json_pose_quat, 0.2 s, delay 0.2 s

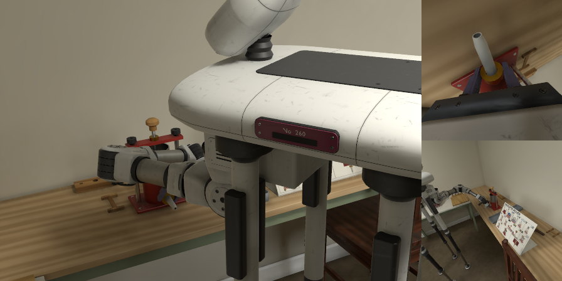R 741 -318 52, 57 5 -82, 46 80 37, 45. Base. Camera -330 824 894, 56 -74 -38, -81 -59 -5
{"arm": {"position": [0.741, -0.318, 0.052], "rotation": [0.278, 0.291, 0.908, 0.116], "gripper": 0.045}, "base": [0.000, 0.000, 0.000]}

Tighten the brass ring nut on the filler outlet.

{"arm": {"position": [0.741, -0.320, 0.053], "rotation": [0.329, 0.339, 0.764, 0.439], "gripper": 0.033}}
